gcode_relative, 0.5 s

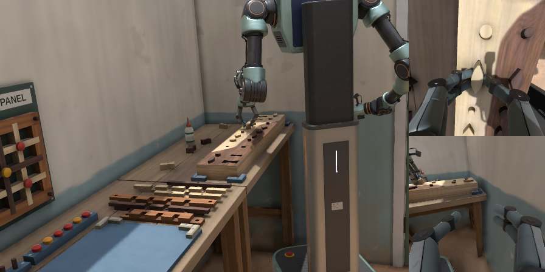R 334 -215 75, 65 73 -21, 75 -67 0, 58, tips 0 -38 146, 12 37 147, -12 37 147. L 293 253 86, 8 -3 -100, -41 -91 -1, 17, tips 0 18 145, 12 -15 147, -12 -16 146. Base. Camera -1713 638 534, 97 -8 -23, -10 -99 -9

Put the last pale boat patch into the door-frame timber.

T1 G91 G1 X0.0 Y-0.1 Z-0.1 A0.0 B0.0 C0.0 S58.2
T2 G91 G1 X3.6 Y-2.5 Z-7.8 A1.4 B2.9 C0.0 S1.8
M100 (base) -0.1 -0.1 0.0
